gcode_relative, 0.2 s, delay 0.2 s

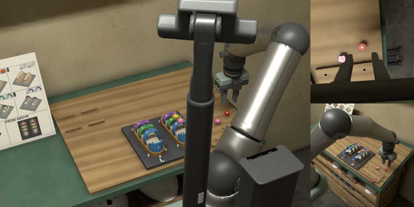R 471 -301 89, 6 -2 -100, -6 -100 1, 34. Base. Camera -688 532 1141, 72 -33 -61, -42 -91 -1

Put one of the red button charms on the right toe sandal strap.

G91 G1 X1.0 Y-1.4 Z-16.0
